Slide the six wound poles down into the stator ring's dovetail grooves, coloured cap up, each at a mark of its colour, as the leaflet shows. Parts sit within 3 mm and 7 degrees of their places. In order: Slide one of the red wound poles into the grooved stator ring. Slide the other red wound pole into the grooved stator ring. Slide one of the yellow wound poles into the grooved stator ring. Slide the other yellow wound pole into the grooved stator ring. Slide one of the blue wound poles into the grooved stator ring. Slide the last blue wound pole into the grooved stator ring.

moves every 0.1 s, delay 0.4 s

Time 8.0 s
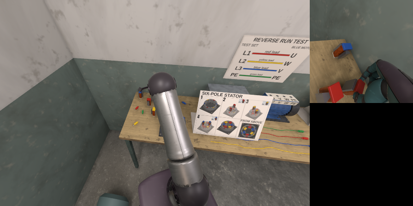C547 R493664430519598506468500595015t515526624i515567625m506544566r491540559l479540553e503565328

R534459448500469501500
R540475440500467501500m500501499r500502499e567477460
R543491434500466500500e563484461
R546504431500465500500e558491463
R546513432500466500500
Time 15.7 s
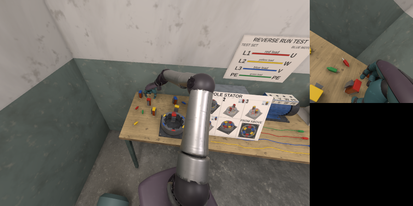C547 R487658416500600500403500526029t515516624i515578626m506543574r490540566l479539559e540570334

R501500500
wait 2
R500503499
R500507499
R500513499
R500517499t500505500i500495500
R500517499
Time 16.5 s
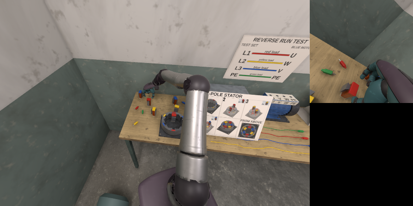C547 R484659418500600500404500527029t515516624i515578626m506543574r490540566l479539559e537573337

R500514500t500505500i500494500
R501510500t500505500i500494500
R501506499t500504500i500494500
Rt500504500i500494500
Rt500505500i500497500
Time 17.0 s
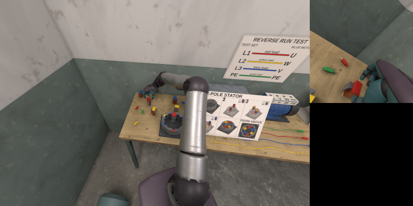C547 R484664418500600500404500527024t515519625i515574626m506543574r490540566l479539559e537576338

Rt500501499
Rt500507499i501491498m500500499l500500499
Rt501513497i502485496m500500497r500500497l500500497
Rt501517495i502481494
Rm500500497r500500497
Rt502517495i503481494m500500497r500500497l501501498
R501496499m500500497l501501498
